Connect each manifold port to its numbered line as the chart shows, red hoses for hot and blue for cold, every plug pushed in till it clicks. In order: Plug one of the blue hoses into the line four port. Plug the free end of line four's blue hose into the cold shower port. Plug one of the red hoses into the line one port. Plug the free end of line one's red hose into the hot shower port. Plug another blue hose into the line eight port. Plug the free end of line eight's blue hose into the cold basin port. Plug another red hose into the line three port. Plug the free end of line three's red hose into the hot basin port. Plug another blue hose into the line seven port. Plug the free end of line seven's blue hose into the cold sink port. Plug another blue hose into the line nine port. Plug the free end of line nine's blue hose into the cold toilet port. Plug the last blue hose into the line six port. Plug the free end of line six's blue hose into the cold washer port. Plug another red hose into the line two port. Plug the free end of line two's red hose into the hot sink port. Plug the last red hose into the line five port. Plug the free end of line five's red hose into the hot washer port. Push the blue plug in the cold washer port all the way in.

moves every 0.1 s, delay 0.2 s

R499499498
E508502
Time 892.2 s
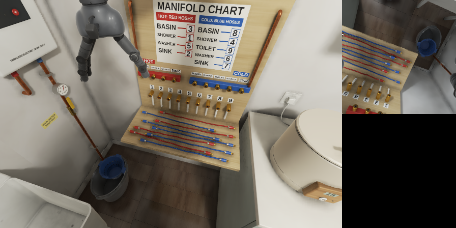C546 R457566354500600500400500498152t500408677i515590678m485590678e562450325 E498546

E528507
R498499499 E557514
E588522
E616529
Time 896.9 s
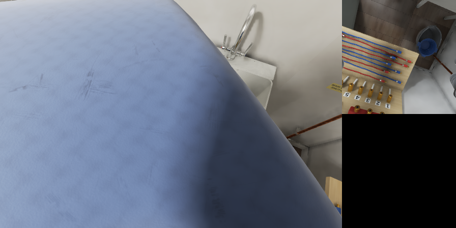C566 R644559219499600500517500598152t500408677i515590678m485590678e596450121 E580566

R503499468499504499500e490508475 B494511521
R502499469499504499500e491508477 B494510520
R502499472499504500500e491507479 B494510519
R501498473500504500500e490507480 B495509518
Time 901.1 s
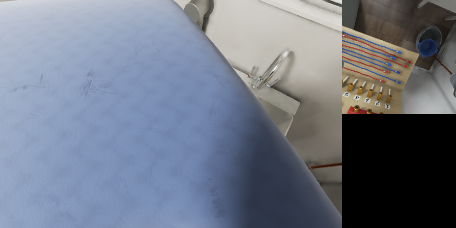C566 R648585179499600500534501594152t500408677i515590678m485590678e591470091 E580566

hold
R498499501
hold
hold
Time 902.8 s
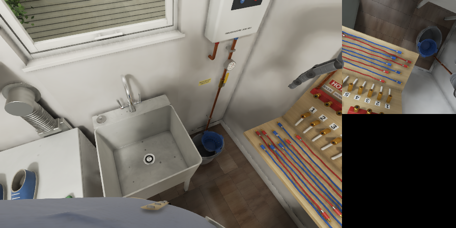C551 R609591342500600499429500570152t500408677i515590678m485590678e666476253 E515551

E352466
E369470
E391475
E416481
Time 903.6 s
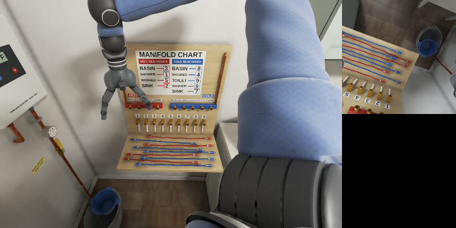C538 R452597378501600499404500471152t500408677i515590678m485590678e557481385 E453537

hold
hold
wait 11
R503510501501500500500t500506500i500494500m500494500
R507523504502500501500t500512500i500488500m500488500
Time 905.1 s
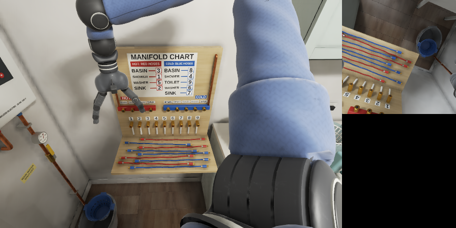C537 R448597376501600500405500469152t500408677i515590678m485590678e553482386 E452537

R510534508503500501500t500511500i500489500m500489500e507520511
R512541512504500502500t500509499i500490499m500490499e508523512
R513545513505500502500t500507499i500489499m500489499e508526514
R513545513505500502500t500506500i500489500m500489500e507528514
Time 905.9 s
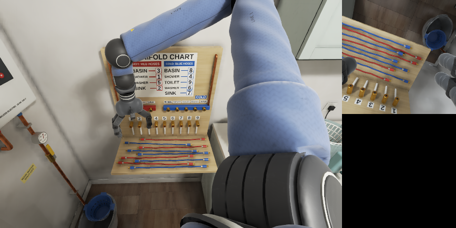C537 R457630387497600509405500469113t500428677i515564678m485564678e556497395 E452537

R512543517504499502500t500509500i500488499m500488499
R512544518505500502500t500509500i500488494m500488494e508530510
R511543519505500502500t500510500i500488488m500488488e506529509
R510543519504500502500t500510500i500487484m500487484e507530508
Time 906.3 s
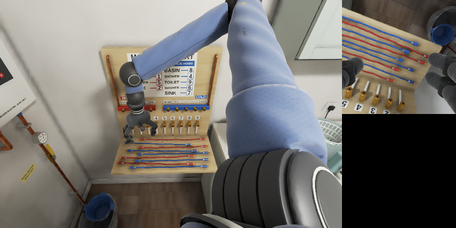C537 R462650395495599514405500468087t500439677i515549677m485549677e558509399 E452537

R510543520504500502500t500510499i500489488m500489488e510533508
R511543520504500502500t500512491i500490494m500490494
R511542521504500502500t500512486i500492498m500492498
R510542521504500502500t500512484
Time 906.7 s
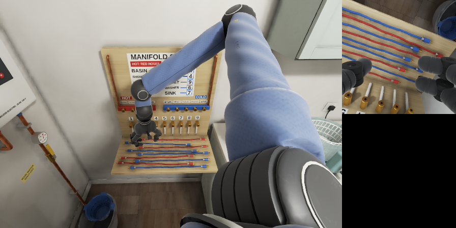C537 R466670404494598520405500468059t500451676i515532661m485532661e559521403 E452537

R508538519504500502500t500511490e515538504
R507532516504499501500t500508495e519544503
R507523512503500501500t500506499i500499500m500499500e519538501
R504515508t500505500e517526499
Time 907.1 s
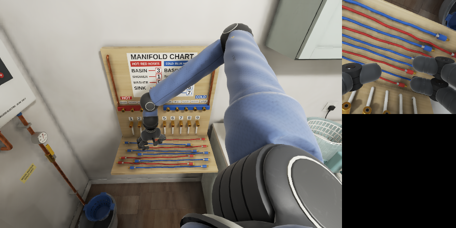C537 R470688413492597524405500468036t500467659i515526660m485526660e562535405 E452537

R502507504t500499501i500497499m500497499e511516499
Rt500502500i500499500m500499500
Ri500500501
Ri500501501m500501501
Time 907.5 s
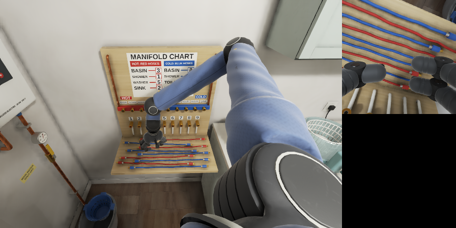C537 R472695417492596526405500468031t500471659i515524660m485524660e567547405 E452537

Ri500501500
Rm500501500
R500498498
R500497497
hold
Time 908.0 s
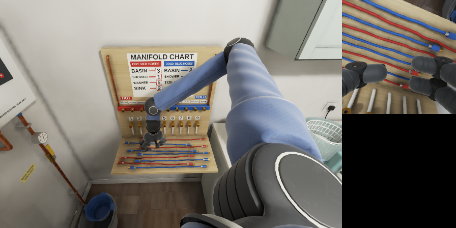C537 R472695417491596526405500468029t500473658i515525660m485525660e567547406 E452537

hold
R500498498
hold
R497501500500497500500e502506500
R491505504500493500500e503513500
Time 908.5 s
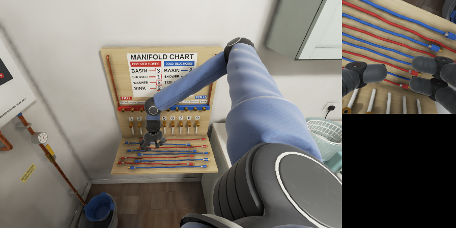C537 R472694417491596526405500468029t500473658i515525660m485525660e567547406 E452537

R485509509500489501500e503521501
R479513514499485501500e502526501
R476516515498482501500e499527501
R475516515499481501500
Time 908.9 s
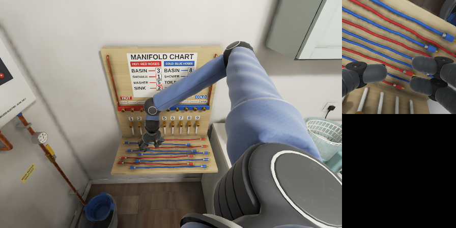C537 R468697419489596525409500459029t500473658i515525660m485525660e567552406 E452537

R475516516499481501500
R475515515499481501500
R475516515499481501500e482521502
R474516516499482500500e481522502
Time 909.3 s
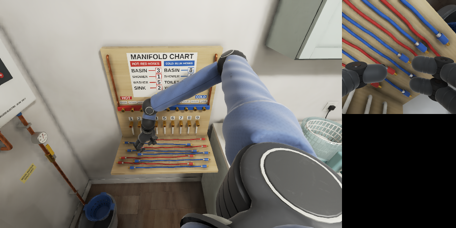C537 R457705426483597518424498435029t500473658i515525660m485525660e562559407 E452537

R475517515499482500500e473515503
R474516515499481500500e467508503
R475516515499481500500e463509503
R474514516499482500500
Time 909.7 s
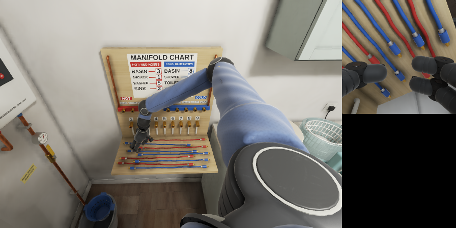C537 R445714433479597509445496416029t500473658i515525660m485525660e552567408 E452537

R475516515499482500500
R475515515499482500500
R477515514500483499500
R479513513500485499500e461519495
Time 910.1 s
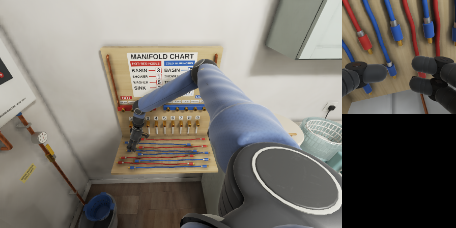C537 R434721441478598500472494404029t500473658i515525660m485525660e536569409 E452537

R484510509500488499500e469521495
R489507506500491500500
R492502503501495500500
R498500501
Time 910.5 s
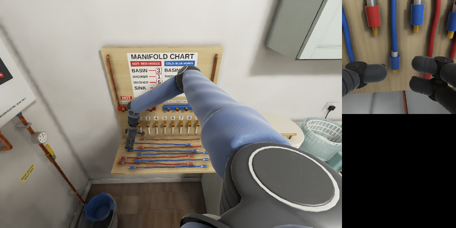C537 R426728447480598493495492400029t500473658i515525660m485525660e520576408 E452537

R499498499
hold
R500498498500500500500
hold
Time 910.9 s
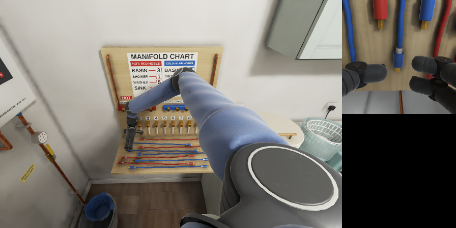C537 R424729448481598493500493400029t500473658i515525660m485525660e516577407 E452537

hold
R502506499500501500500t500501500i500499500m500499500
R504513500500502500500t500506497i500495498m500495498
R503515499t500502500i500499500m500499500
R501514498t500506498i500495498m500495498
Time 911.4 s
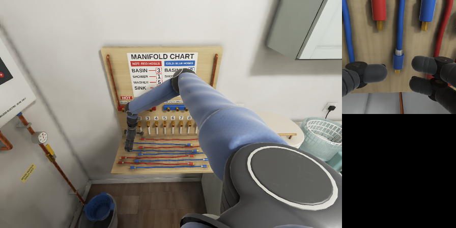C537 R424732448481598493499492400028t500474658i515525660m485525660e516578407 E452537

R501515497501500500500t500500502i500499501m500499501
R501514498t500502500i500498500m500498500
R501510497t500498501i500501501m500501501
R500505498
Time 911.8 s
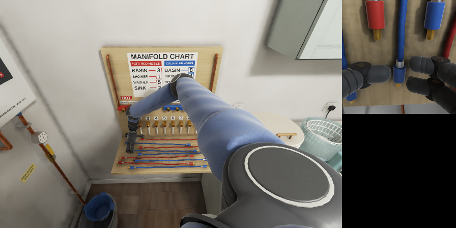C537 R425739448481598493498493400020t500478658i515521659m485521659e514583406 E452537

R500501499
hold
hold
R500499499
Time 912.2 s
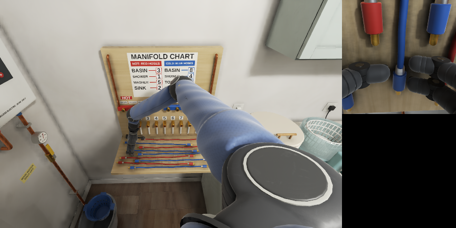C537 R425742448481598493498493400022t500477658i515522660m485522660e513586405 E452537

R500501499
hold
hold
Ri500500501
hold
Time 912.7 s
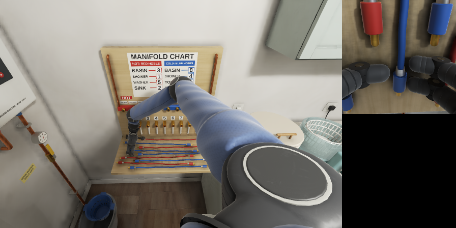C537 R424743448481598494498493400022t500477658i515521660m485522660e513586405 E452537

hold
R501500498
R501501498
hold
Ri500501502
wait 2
R501501499t500505500i500496501m500496500
R501502499
Rm500496500
Rt500503500i500496501m500496500
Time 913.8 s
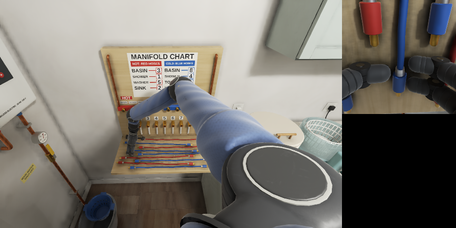C537 R424743448481598493498493400018t500479658i515520659m485520660e513587406 E452537

Rt500498500m500501500
Ri500497501m500501500
Ri500497502
Ri500497502
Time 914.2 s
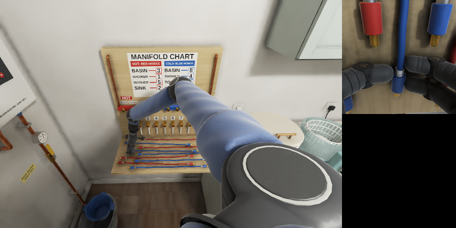C537 R424743448481598493498493400014t500481658i515516658m485518660e512587406 E452537

Rt500499501i500497502
Ri500497502
Ri500497502
Ri500497502
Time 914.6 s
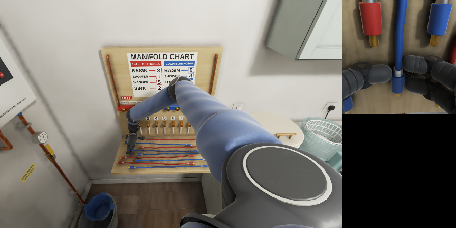C537 R424743448481598494498493400014t500479658i515513658m485519660e512587406 E452537

Ri500497501
Ri500497501
Ri500497501
Ri500497502
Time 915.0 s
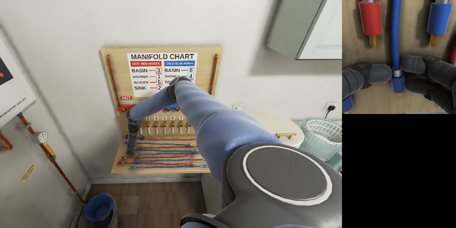C537 R424743448481598494498493400012t500479658i515510658m485519660e512587406 E452537

Ri500497502
Ri500497502
Ri500497501
Rt500503500i500501501m500499500
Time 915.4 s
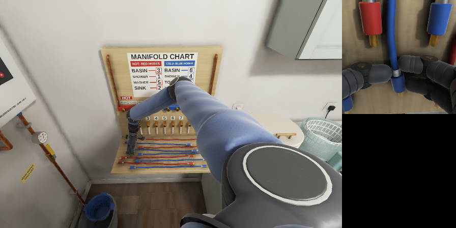C537 R424743448481598494498493400012t500479658i515507659m485519660e513587406 E452537

R501500499t500508497i500497499m500494498
R501497499t500513494i500493497m500490496
R501492499t500515492i500490495m500488494
R500483499m500489495
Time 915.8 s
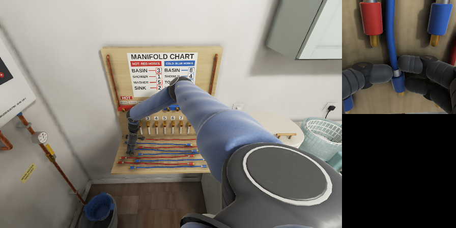C537 R425743448481598494498493400009t500481658i515507659m485518660e513587405 E452537

R500479500500502500500t500510495i500492497m500492497
R502482500498507500500
R505487500497512500500t500510495e503499501
R506488500496515499500i500491496m500491496
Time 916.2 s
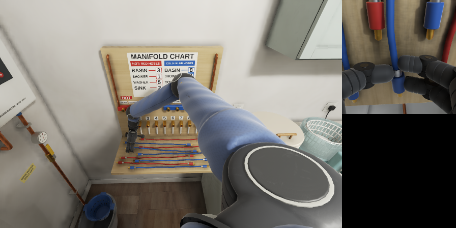C537 R425737448481598494495493400007t500482658i515507659m485517660e516583406 E452537

R506487500495517499500t500512493i500490495m500490495
R508486500495518500500t500514492i500489494m500489494
R510485501496518500500t500515491i500488493m500488494
R510486501496518500500
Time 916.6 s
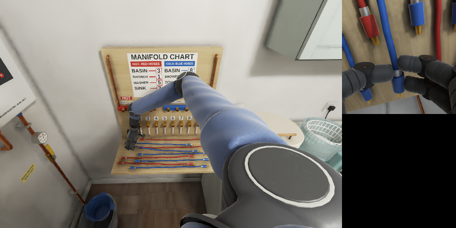C537 R427732449480598492471487405007t500482659i515507660m485517660e520582407 E452537

R511486501496517501500
R512486501496517501500
R513486502495518501500t500514492i500489494
R514486502495518502500
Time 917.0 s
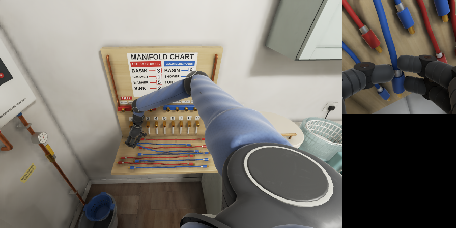C537 R432727450477597493447481418006t500483659i515506660m485517660e530581408 E452537

R515486502495517503500t500515491i500488493m500488494e523500500
R517486502495517503500
R518486502495517503500
R519486503495517504500
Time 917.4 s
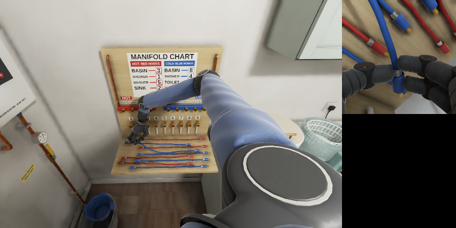C537 R438721451472596493427474437006t500483659i515507660m485517660e542580408 E452537

R520487503496517504500t500513492i500489494
R521487504496517504500t500512493i500490495m500490495
R522487504496517505500t500511494i500491496m500491496
R523487504496517506500i500491495
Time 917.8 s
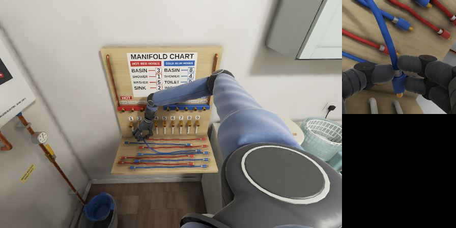C537 R446715453465594495415466460006t500483659i515507660m485516660e556579406 E452537

R523486504496517507500t500512494i500490495
R525487504497517507500e533497492
R525487505497517507500t500513493i500489494m500489495
R524487505498517507500
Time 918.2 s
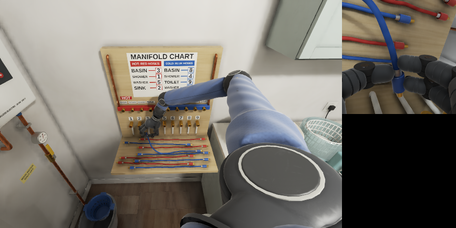C537 R456710456456590500411457487007t500483659i515507660m485517660e573579402 E452537

R523489504498516507500t500512493i500490494m500490495
R520489503499514506500t500513493i500489494m500489495
R516491502500511505500t500512493i500490494m500490495
R510493501500508504500t500511494i500490495
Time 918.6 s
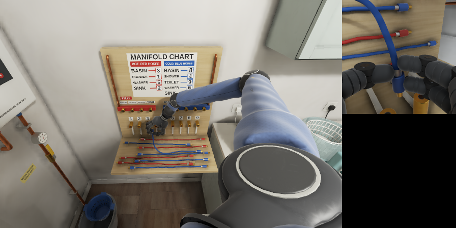C537 R466706459449585509415448510007t500483659i515507660m485517660e588576397 E452537

R506495500500505503500
hold
R501498499
hold
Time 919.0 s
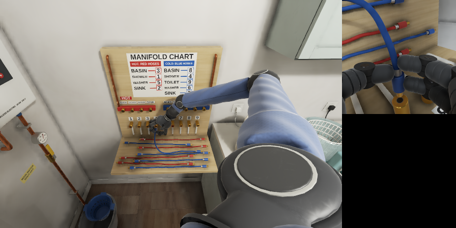C537 R470703460446583515420444520007t500483659i515507661m485517660e596575394 E452537

hold
R502500502499499500500
R502501505499498500500
R501501506
R500499506500499500500
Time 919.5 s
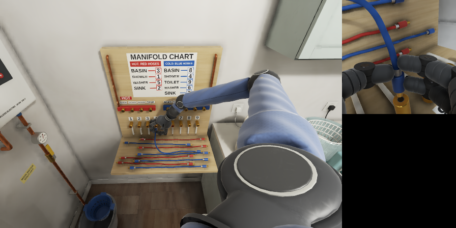C537 R470704461446583514420444519007t500483659i515507661m485517660e596575394 E452537

R500498504
R500498503
R500498501
Rt500513493i500489494m500489495
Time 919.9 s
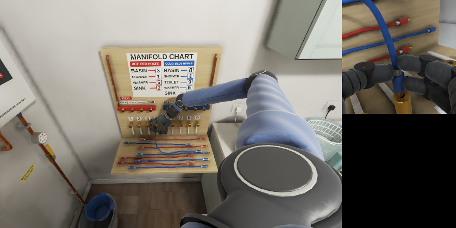C537 R471704463445583513419444518007t500483659i515507661m485517660e594576394 E452537

Rt500514492i500488493m500488494
Rt500516491i500487492m500487493
R500498500
R500498502
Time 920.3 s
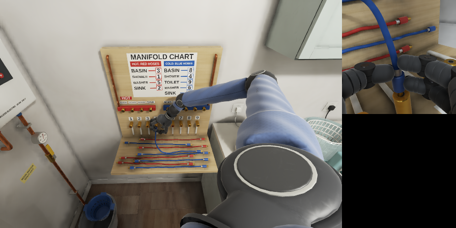C537 R471704464445583513419444518006t500483659i515507661m485517661e594576395 E452537

R501498504m500486493
R501498505
R500498505
R501498506
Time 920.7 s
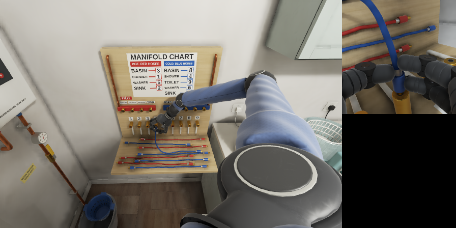C537 R470704465445583513419444518006t500483659i515507661m485517661e593576395 E452537

R501498507
R501498509
R501498510
R501498510
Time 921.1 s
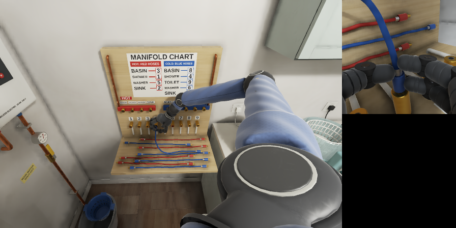C537 R470704467445583513419444518006t500483659i515507661m485517661e592577396 E452537

R501497511
R500498499500500500500
hold
hold
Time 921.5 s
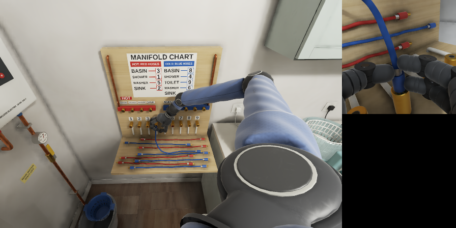C537 R470705469445583512419444518006t500483659i515506661m485517661e591577397 E452537

hold
R501497500
hold
R501497500500501500500t500515491
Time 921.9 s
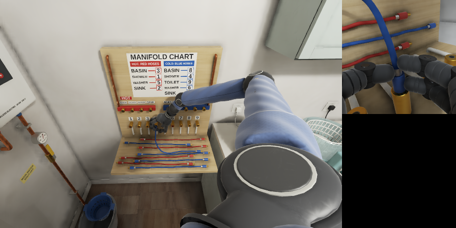C537 R470705467445583513419444517006t500483659i515506661m485517661e592577396 E452537

R501497499t500510494i500494495m500491495
R501497498t500498499i500508499m500500498
Rt500491500i500513500m500507499
Rt500490500i500517499m500508499
